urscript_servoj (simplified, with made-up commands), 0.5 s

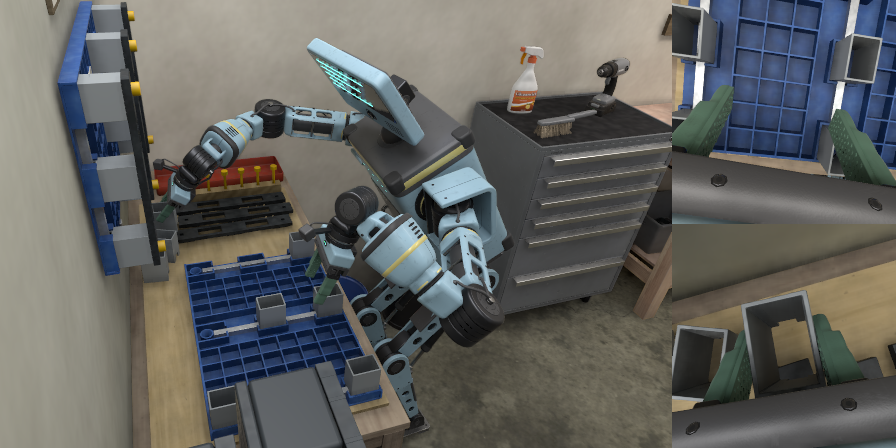R joints 128 23 -101 69 -115 69 57, 750 -201 120, 57 -18 -80, -12 -98 14, 46. L joints 107 70 -44 124 -92 104 44, 457 349 229, 37 -3 -93, -9 -100 0, 80. Torso joints 347. Base. Camera 738 1171 974, -30 -77 -56, -94 33 5
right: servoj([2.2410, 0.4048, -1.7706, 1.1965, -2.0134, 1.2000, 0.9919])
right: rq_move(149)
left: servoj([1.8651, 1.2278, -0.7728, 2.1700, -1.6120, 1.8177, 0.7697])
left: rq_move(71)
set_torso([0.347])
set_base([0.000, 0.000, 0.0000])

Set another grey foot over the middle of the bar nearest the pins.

right: servoj([2.2822, 0.4339, -1.7877, 1.4517, -2.0446, 1.3310, 1.1855])
right: rq_move(167)
left: servoj([1.8687, 1.2273, -0.7709, 2.1690, -1.6105, 1.8204, 0.7693])
set_torso([0.345])
set_base([0.000, 0.000, -0.0004])
